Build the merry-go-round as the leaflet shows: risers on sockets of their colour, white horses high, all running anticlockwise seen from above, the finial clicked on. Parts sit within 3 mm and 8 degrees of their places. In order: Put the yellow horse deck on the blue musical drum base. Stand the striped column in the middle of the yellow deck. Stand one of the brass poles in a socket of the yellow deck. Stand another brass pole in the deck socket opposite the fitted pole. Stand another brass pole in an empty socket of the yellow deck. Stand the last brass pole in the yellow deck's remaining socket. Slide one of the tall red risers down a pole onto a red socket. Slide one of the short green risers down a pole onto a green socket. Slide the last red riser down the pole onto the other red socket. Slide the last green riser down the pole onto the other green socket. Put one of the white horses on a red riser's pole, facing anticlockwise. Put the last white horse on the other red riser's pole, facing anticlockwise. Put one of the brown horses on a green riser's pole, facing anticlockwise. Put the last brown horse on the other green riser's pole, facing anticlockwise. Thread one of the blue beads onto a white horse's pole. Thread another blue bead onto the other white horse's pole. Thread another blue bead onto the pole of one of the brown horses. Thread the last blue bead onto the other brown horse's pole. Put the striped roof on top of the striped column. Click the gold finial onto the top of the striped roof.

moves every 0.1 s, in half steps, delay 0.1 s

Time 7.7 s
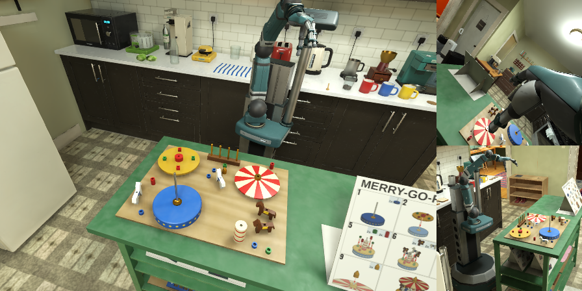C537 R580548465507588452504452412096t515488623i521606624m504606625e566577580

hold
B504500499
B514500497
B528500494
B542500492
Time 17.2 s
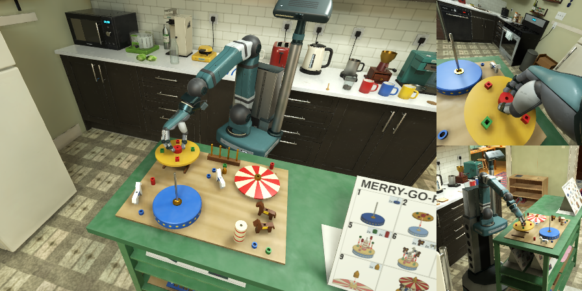C537 R466630418516592463408500461025t515525624i522564625m504566625e537562519

R511422417497488501500
R510426415500488500500
R511428413500488500500
R512434409498488499500
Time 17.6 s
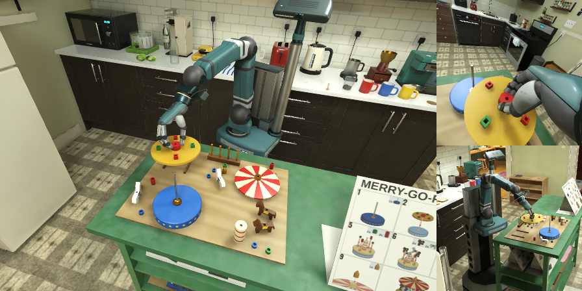C537 R468614402519592465412500453025t516525624i520565626m504566625e531562510

R514438405497488501500
R515452401497488501500
R514470398498488499500
R513510414498492499500
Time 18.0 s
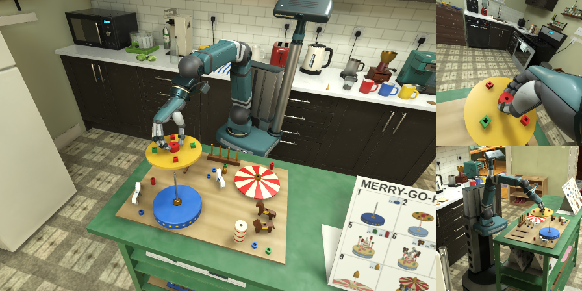C537 R470601383522592466416500446025t516525624i520564626m504566625e524565496

R511540437498494499500
R510536468497496501500
hold
hold
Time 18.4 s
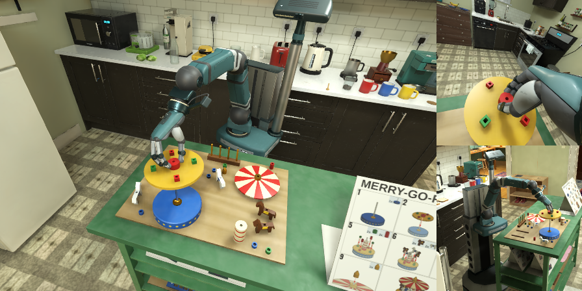C537 R472606370524592468418501442025t516525624i520564625m504566625e520570485

Rt502533487
R500500500
R501504498504492505500
R501506498506486509500
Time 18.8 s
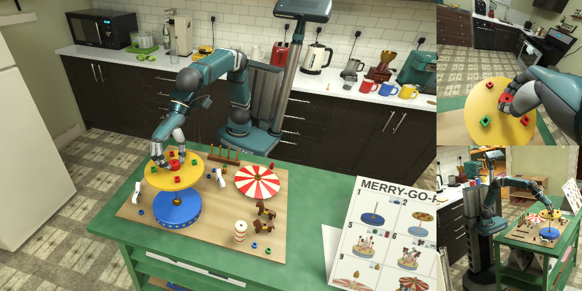C537 R472606370524591467419500442025t516525624i520565626m504566625e520569486

R501510498505490506500
R498512499
R498512499
R497512498500500500500
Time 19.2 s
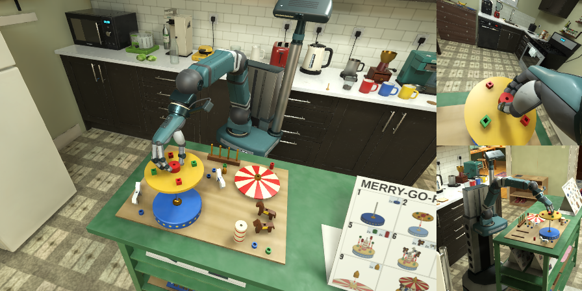C537 R472608369522593471422499437025t515525624i520565626m504566625e520570485

R500520500
R500526500
R500518500
hold
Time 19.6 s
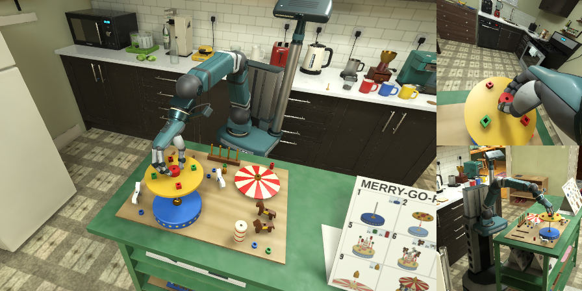C537 R472612369522593471422499437025t516525624i520565626m504566625e519570484

hold
hold
R499512502
R499526502
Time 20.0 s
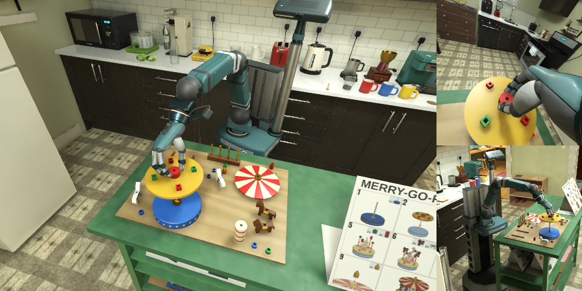C537 R472613369522593472422499437025t515525624i520565626m504566625e520570484

R499546502
R500560500
R500568500
R500568500
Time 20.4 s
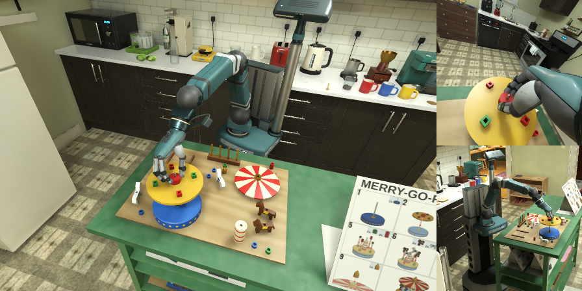C537 R472622369522593471422499437025t516525624i520565626m504566625e520570485

R499566502
R499560502
R499546502
R499532502t501532487
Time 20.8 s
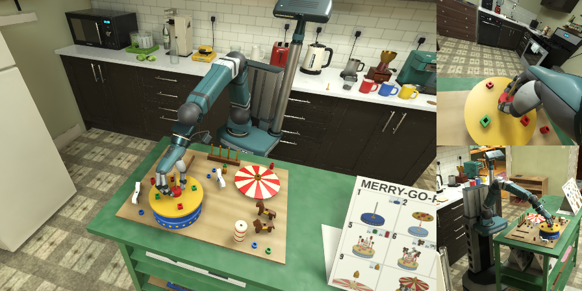C537 R472635369522593471422499437025t516525624i520565626m504566625e519571483

R499518502
hold
hold
Rt501525492i500483494m500491497
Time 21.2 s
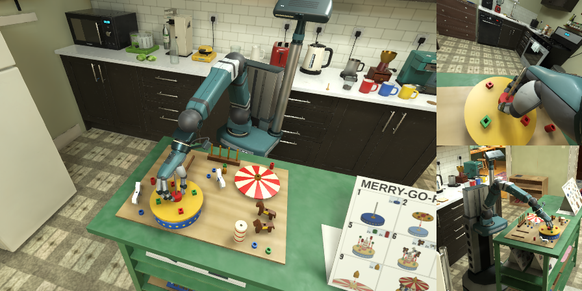C537 R472640369522593471422499437025t515525624i520564626m504566625e518571482

R500500500t500509498i500494498m500497499
Rt500499500i500501500m500501500
Rt500497500i500503500m500503500
Rt500496500i500505500m500505500
Rt500489500i500514500m500513500
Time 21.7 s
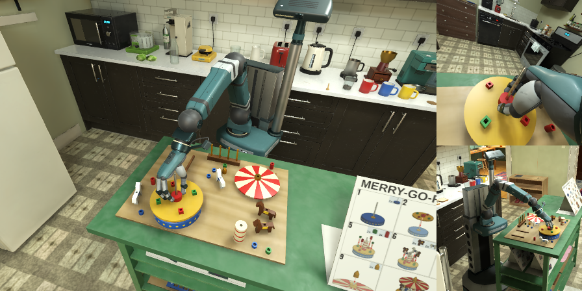C537 R472640369522593471422499437030t515523624i520567626m504568625e518571482

Rt500491500i501512500m500510500
Rt500495500i501507500m500506500
hold
Rt500501500m500499500
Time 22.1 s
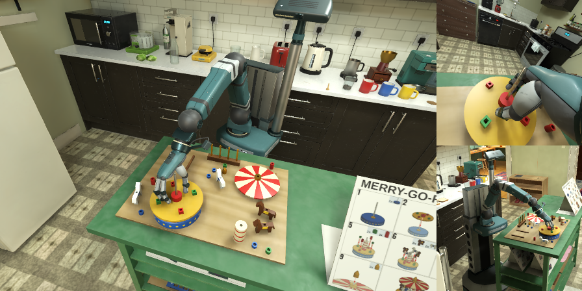C537 R472640369522593472422499437049t515515624i521579626m504578626e518571482

hold
Rt500501500
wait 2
R505480496500490510500
R511462491500480517500
R516456491500472524500
R516464494501470527500
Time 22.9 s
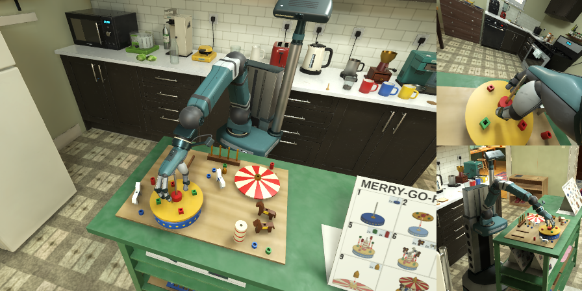C537 R473635368517595473428493430049t515515624i521579626m504578626e519571483

R517470497502470528500
R518476498502472528500
R519484501502472528500
R521490505501472530500
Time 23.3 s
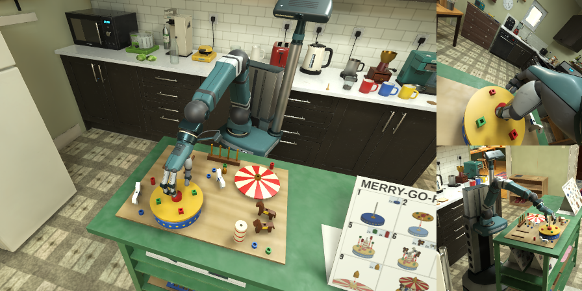C537 R476629368502597477447481417049t515515624i521579626m504578626e521569485

R522500510501472530500
R523510513501474530500
R521524515501474530500
R520536516500476529500
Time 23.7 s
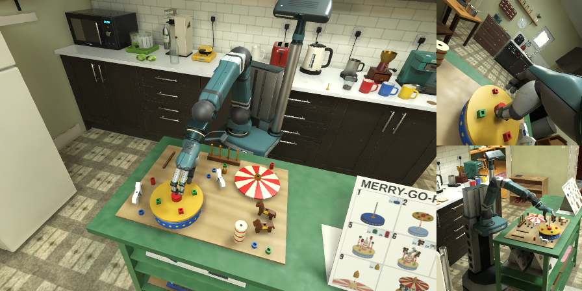C537 R479630370486596477469473409049t515515624i521579626m504578626e524567489

R514544512499484519500
R508542506500494507500
R507530493502496501500
R514514483
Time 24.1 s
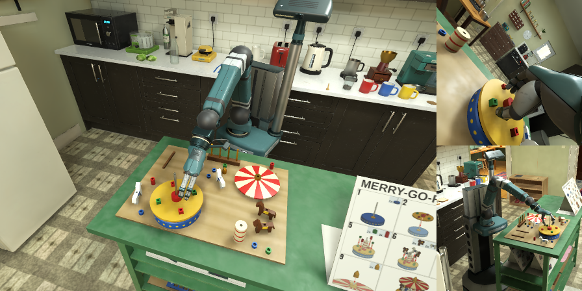C537 R481638372477594475482470406049t515515624i521579626m504578626e525567491

R518504474500496500500
R517500468500496500500
R513500467500496500500
R507500468
